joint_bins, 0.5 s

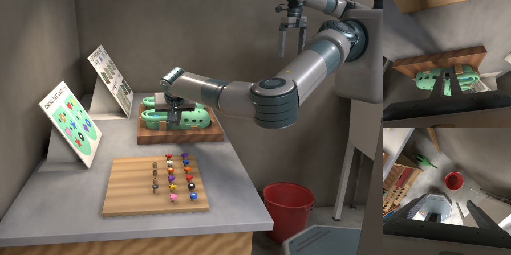R joints 99 33 -78 115 -76 102 -96, 507 -124 248, 0 0 -100, 0 -100 0, 128. L joints 121 115 -123 110 -74 54 -44, 436 584 80, 60 -38 -71, 53 85 0, 14. Torso joints 652. Base. Camera -581 1276 501, 75 -57 -34, -60 -80 0

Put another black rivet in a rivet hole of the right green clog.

128 128 128 128 128 128 128 255 128 124 125 129 127 123 132 0 128 128 128 128
